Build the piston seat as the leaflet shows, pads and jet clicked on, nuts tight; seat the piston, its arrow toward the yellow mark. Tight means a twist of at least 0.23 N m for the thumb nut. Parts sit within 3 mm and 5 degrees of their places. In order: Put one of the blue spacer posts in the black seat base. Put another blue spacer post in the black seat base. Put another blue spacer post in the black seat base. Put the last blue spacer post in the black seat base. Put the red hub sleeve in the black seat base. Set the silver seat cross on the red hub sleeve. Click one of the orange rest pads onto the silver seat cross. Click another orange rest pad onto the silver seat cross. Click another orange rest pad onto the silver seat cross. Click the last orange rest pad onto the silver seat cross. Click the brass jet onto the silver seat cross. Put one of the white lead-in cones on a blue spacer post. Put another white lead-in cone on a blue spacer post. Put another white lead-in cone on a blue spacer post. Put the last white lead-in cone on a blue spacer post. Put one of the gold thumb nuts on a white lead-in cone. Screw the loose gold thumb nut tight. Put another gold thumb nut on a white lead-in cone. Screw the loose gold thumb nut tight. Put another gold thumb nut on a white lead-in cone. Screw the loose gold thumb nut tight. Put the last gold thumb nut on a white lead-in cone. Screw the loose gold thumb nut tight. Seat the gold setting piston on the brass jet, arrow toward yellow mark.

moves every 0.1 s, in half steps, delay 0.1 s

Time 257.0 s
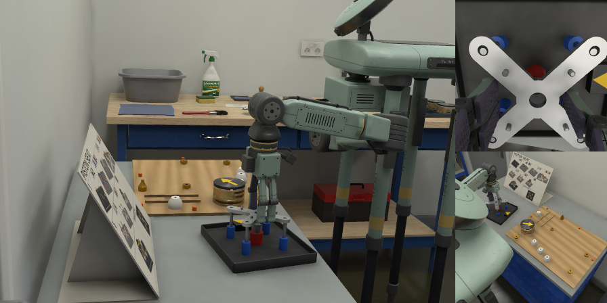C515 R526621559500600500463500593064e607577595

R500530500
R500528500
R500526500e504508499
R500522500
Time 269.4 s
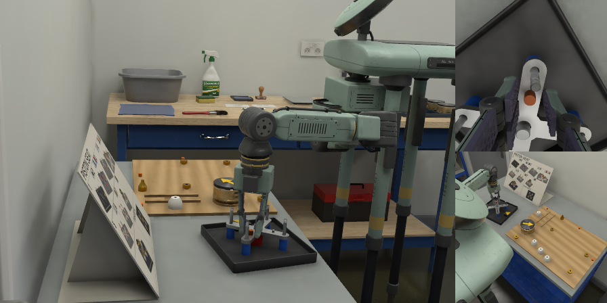C515 R521627551500600500403500523025e599574594

R498456501
R497428502e488462511
R494418505500502500500e482456513
R482430513500506500500
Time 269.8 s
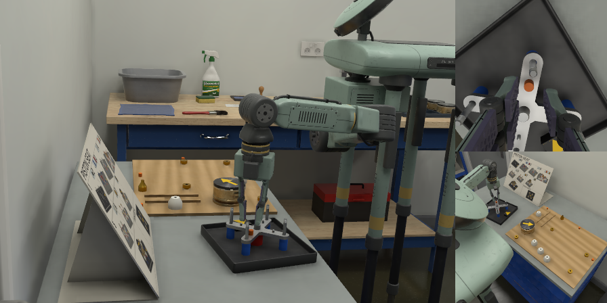C515 R520616551500600500403500523025e598571595

R466458527500512500500
R447484546500518500500
R430498561500524500500
R419506569500528500500e450498499
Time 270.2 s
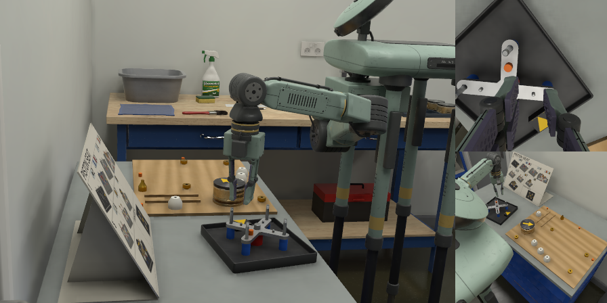C515 R512609558500600500405500532025e593566596

R414508572500530500500e442494502
R412508576500532500500
R412510576500532500500
R411510575500530500500
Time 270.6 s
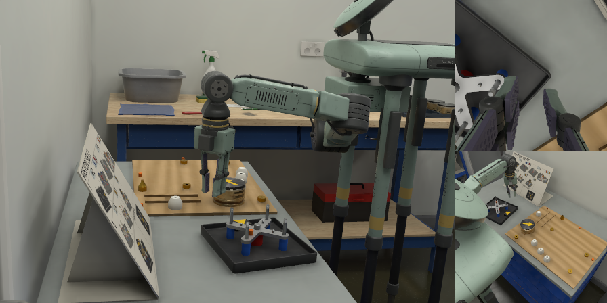C515 R495610573500600500415500552025e582565597

R409508576500530500500e424506511
R411508575501532502500e423502516
R414508575501532502500e423504519
R412510576501532502500e420508523
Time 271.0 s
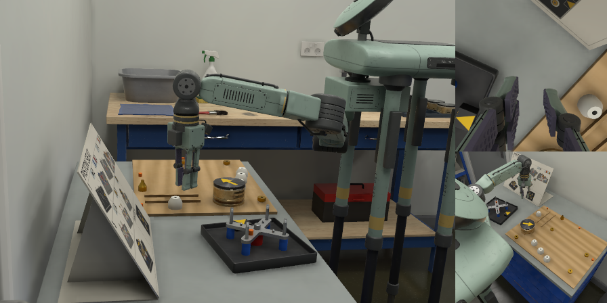C515 R474612590501600500430500572025e562567600

R414508575498530501500
R417510570498528501500
R421510568500528500500
R436514554501528502500
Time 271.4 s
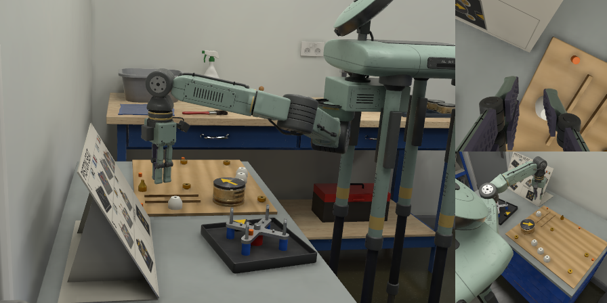C515 R459614603501600500444500583025e549569604

R449522542500524503500e458510523
R462542530498514501500
R468560528
R480564520
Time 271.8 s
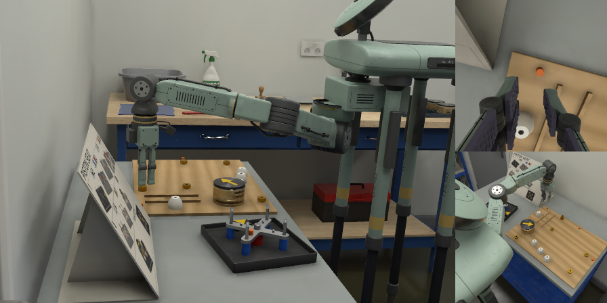C515 R448620611501600500457501590025e538572609

R490548507501500502500
R498524501
R500510500
hold
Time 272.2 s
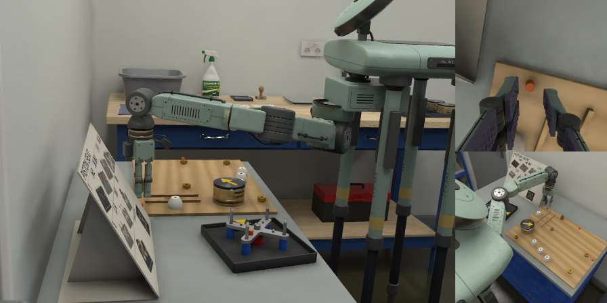C515 R446629613500600500457500590025e536577609

hold
R502518499
R502536499e505510494
R502542499
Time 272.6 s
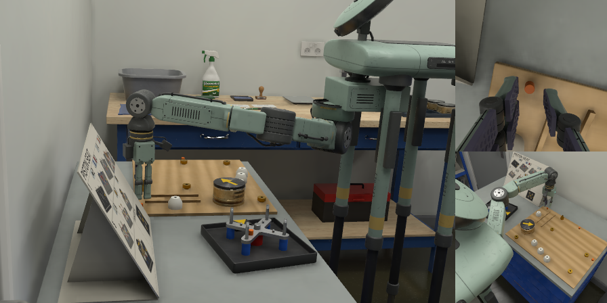C515 R447632613500600500457500590025e536579608

R502532499
R502520499
hold
hold
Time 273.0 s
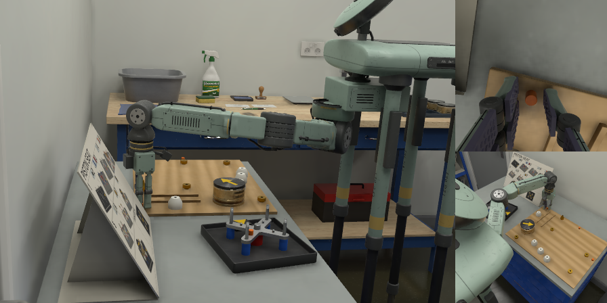C515 R447637613500600500457500590025e537581608

R500500500500500500475
hold
hold
hold
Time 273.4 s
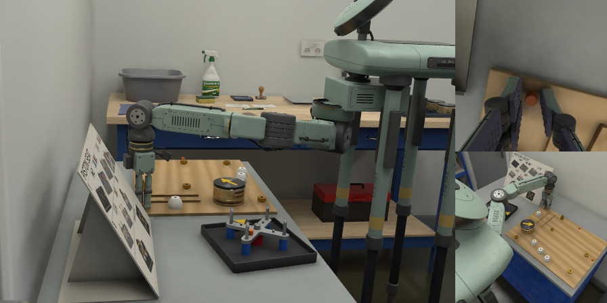C515 R447637613500600500457500590011e537581607

hold
hold
hold
hold
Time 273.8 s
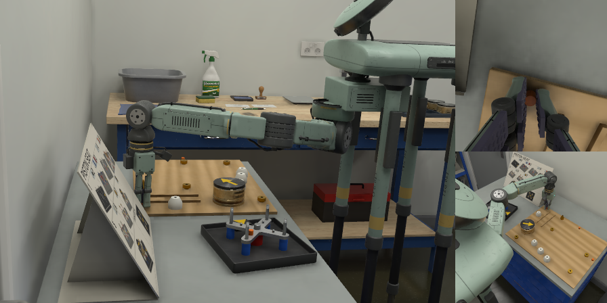C515 R447637613500600500457500590009e537581607

R500480500
R500456500
R500424500
R506408498e501452514
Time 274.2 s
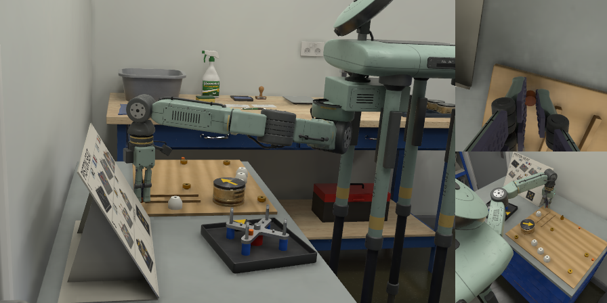C515 R447631613500600500457500590009e537579608

R522412489
R544428478500498500500
R569456462500494500500
R591478451500492500500e587482457
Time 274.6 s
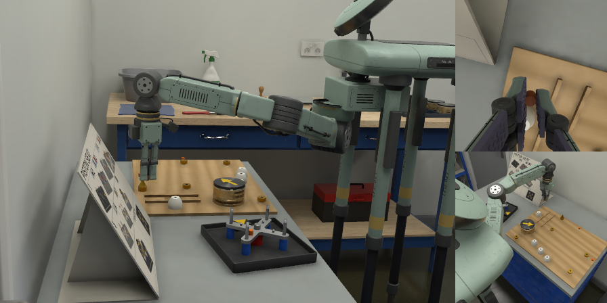C515 R455614609499600500455500589009e544569606

R602496446502490499500e599488455
R605500444502490499500e602492460
R603502445500490497500e600498467
R603502445500492497500e600500474
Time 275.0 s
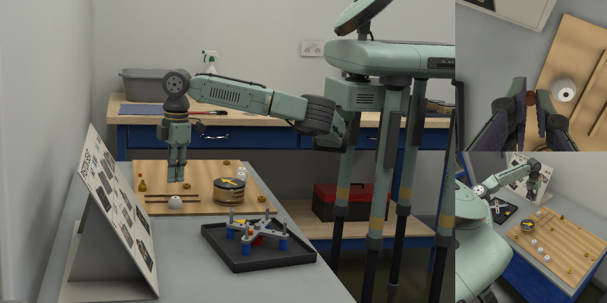C515 R476613598499600499449500586009e565568598

R603502445502492499500e599500480
R603502445502492499500e598504485
R605502444502490499500e600502492
R602502446500492497500
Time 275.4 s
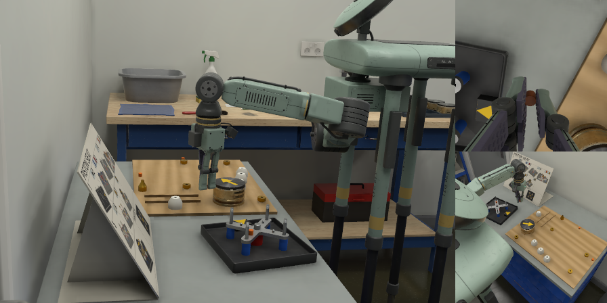C515 R497613587499600500444500583009e586568595

R603500445500492497500
R602500446500492500500
R598502448500490500500e584506510
R589502453500492500500e572500514
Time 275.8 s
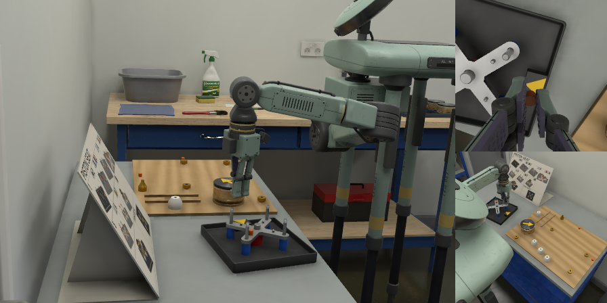C515 R515613577499600500440500580009e600570596

R572502463500494497500
R548500475500496497500
R525500487
hold
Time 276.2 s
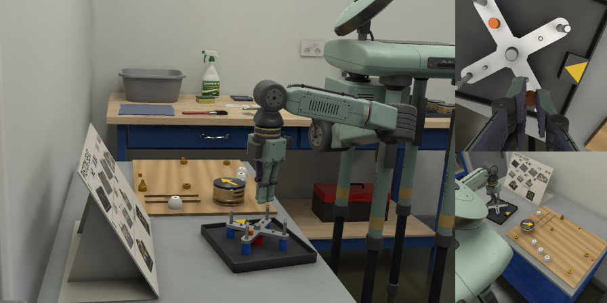C515 R529613571500600500437500578009e612570598

hold
hold
hold
R499520498
R499542498
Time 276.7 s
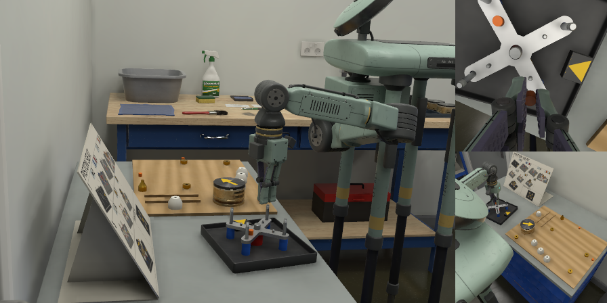C515 R529614570501600500437500577009e613571598

R499554498
R500550500e508520497
R500538500e506514498
R500526500e507510500
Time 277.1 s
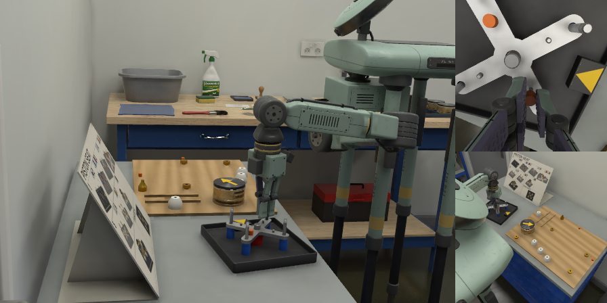C515 R529625570501600500437500577009e614575597

R498520501
R500520500
R500514500
hold
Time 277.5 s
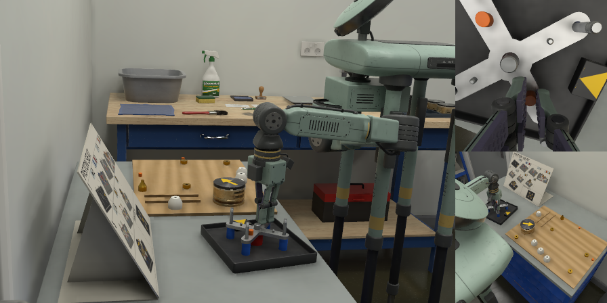C515 R529627570500600500437500577009e614577597

hold
R499506498
R499500498
R499496498
R500492500
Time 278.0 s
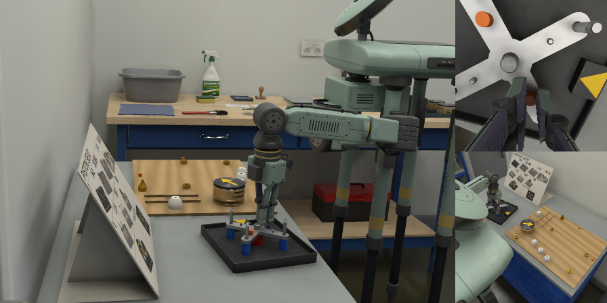C515 R529627570501600500437500577009e614577597

R500490500
hold
hold
hold
R499504498
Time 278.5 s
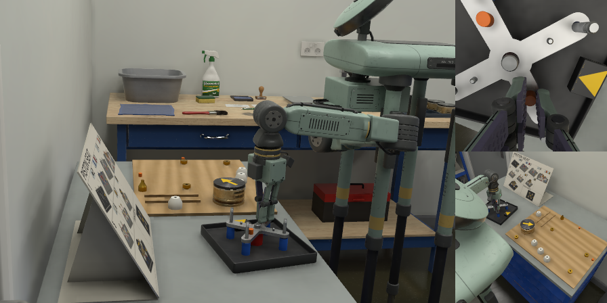C515 R529626570501600500437500577009e614576597

R499506498498500501516
R500506500
R500502500
hold
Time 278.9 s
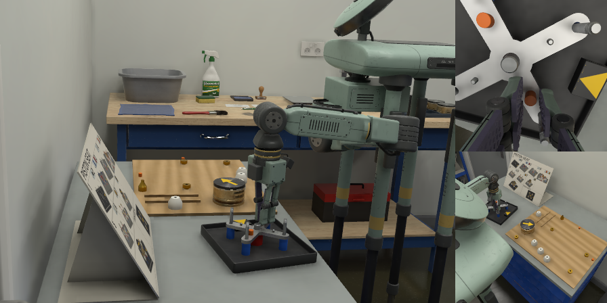C515 R529627570500600500437500577024e614577597

hold
hold
hold
R500480500
R500454500e495472506
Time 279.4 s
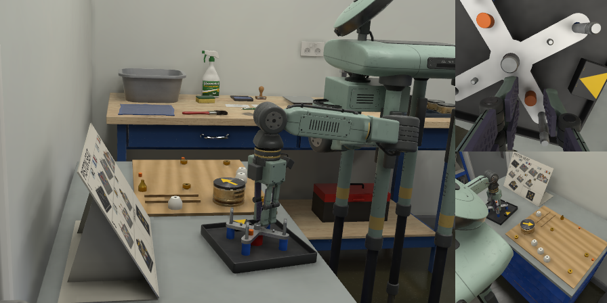C515 R529625570500600500437500577025e614576597

R497428502e489460508
R494416509e484458509
R479432525502502499500e479466505
R462456547502504499500e471474501
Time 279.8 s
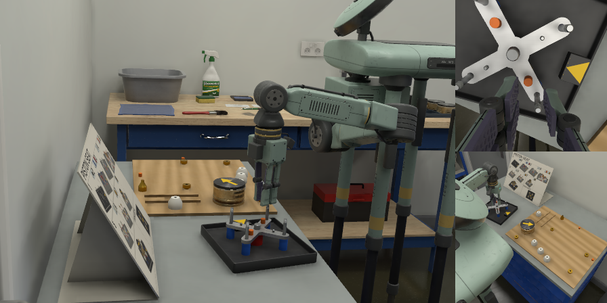C515 R527610573500600500437500578025e611568599

R443484568500506500500e460482497
R431498585500506500500e451486494
R424506592500506500500e443490492
R424506592500506500500e436490494
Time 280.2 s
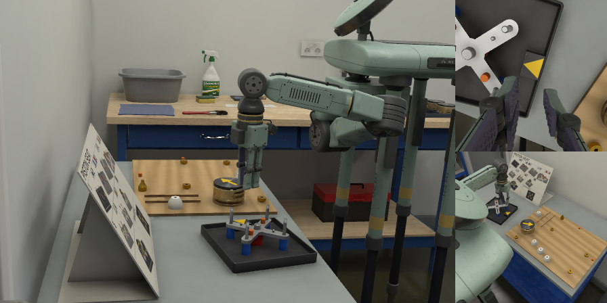C515 R514609588500600499440501580025e602565598

R425506594501508502500e432488498
R425506594501508502500e428488500
R427506593501506502500e422490502
R424506592503506500500e418490506
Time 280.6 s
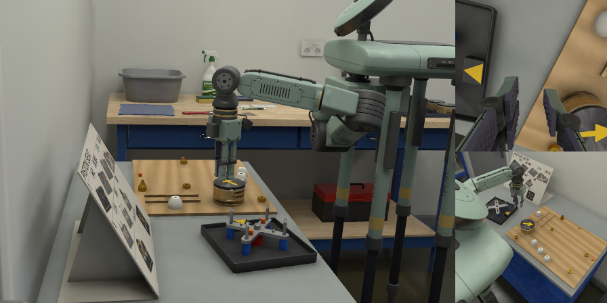C515 R500610605500600499444501583025e591563597

R424506592500508500500e411496507
R425506591500508500500e405518505
R425506591501508502500e401524510
R424506592501506502500e402512522
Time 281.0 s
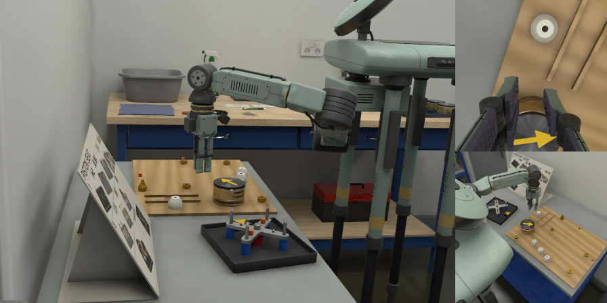C515 R483611626501600500449500586025e567564599

R425506591500506500500e407498533
R425504594501508502500e407498538
R425506591501508502500e409498544
R427506590500506503500e410500550
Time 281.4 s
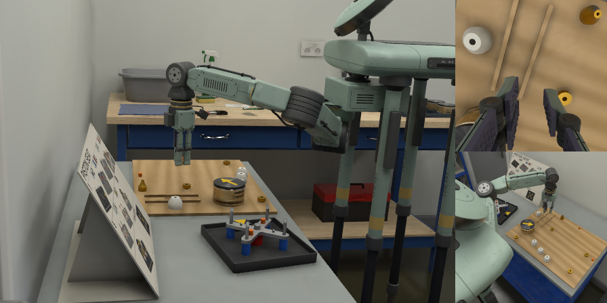C515 R467612645501600500453500588025e547564607

R427506590498506501500e412502556
R425506594501508502500e411504565
R424506592501508502500e416504571
R424508592501508502500
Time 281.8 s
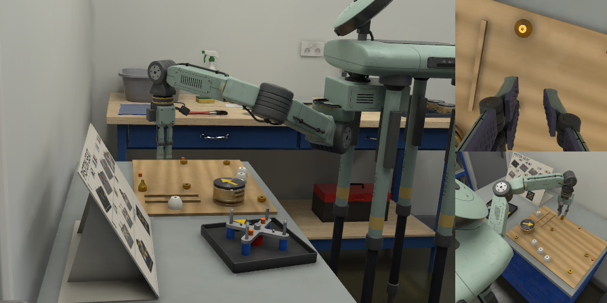C515 R451614664501600500458500591025e529565620

R425510591500508503500
R429520586500508503500
R442542570e445524564
R459564549e462532540
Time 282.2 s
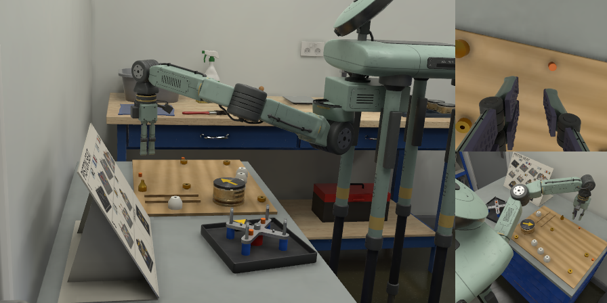C515 R438616679501600500462500592025e517568632

R478566524e479530515
R490552507e492524499
R499528498
hold
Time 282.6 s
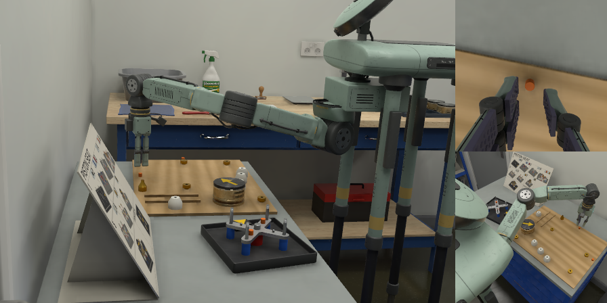C515 R434628684500600500462500593025e511573638

hold
hold
R500518500
R502536499
R502544499
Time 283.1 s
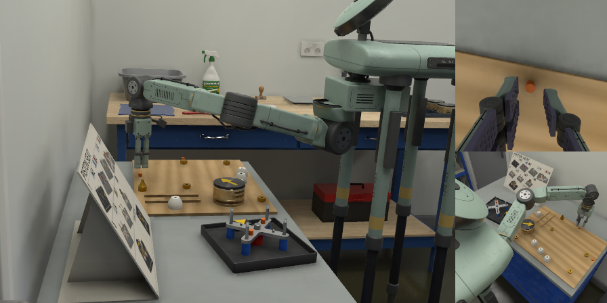C515 R434629684500600500462500593025e511574637

R500532500
R501520502
R500508500
hold
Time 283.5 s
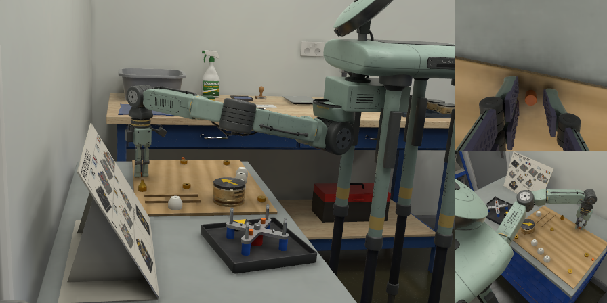C515 R435637684500600500462500592025e511578636

hold
R500500500500500500475
hold
hold
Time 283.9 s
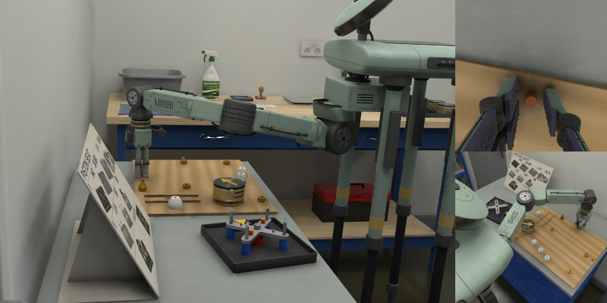C515 R435637684500600500462500592021e511578636

hold
hold
hold
hold
